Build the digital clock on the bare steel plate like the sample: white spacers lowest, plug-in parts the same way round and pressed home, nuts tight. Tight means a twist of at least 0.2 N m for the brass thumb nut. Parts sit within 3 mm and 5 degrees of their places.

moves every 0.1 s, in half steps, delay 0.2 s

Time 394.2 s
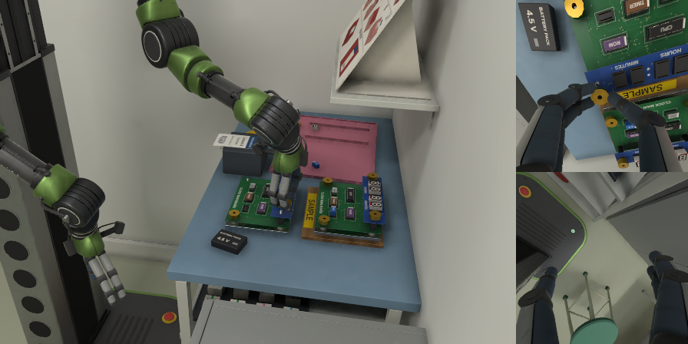C531 R415697452523596483560472425126t500425646i512574647m488574647e350580459 L516656477500600500551500586015t500516645i512483646m488483646e450579523

hold
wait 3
L499498504
hold
hold
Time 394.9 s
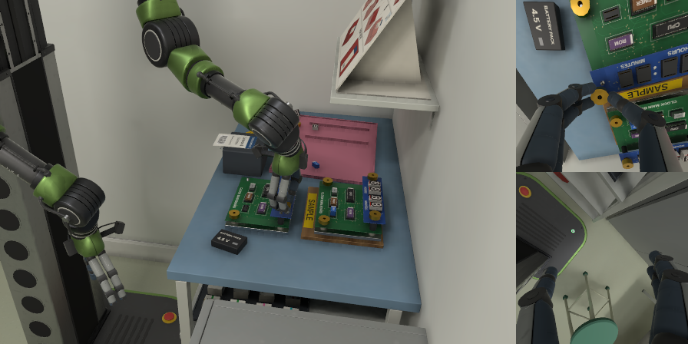C531 R415697452523596483560472425126t500425646i512574647m488574647e350580459 L516656477500600500551500586015t500516645i512483646m488483646e450579523

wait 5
L491502508499500501500
L486504514496500501500
L486508514
L491508508496500501500
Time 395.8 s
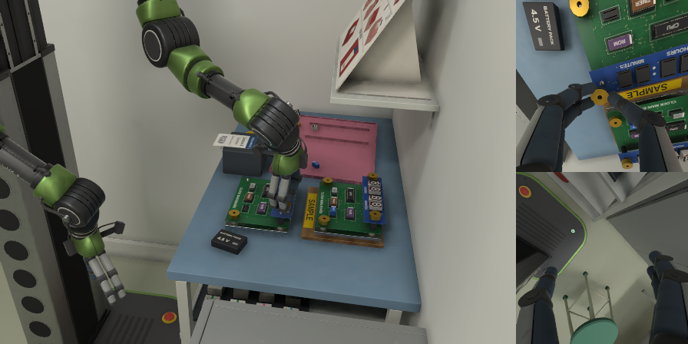C531 R415697452523596483560472425126t500425646i512574647m488574647e350580459 L515656478499600499551501586015t500516645i512483646m488483646e449580524

L496510504
L499510501
L499508501
L497508500
